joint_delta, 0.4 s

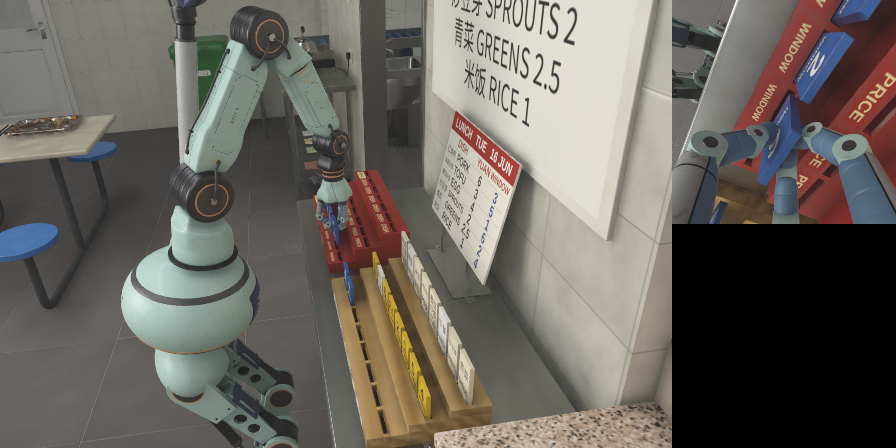R joints -28 16 132 -9 25 36, 295 167 87, 0 0 -100, 100 0 0, 2, tips 0 -13 146, 6 5 144, -4 5 146. Torso joints 265. Base. Camera 170 -1198 815, 8 88 -46, 99 -12 -6

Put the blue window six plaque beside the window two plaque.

R502514502495484505527t500527483i472483475m528481472
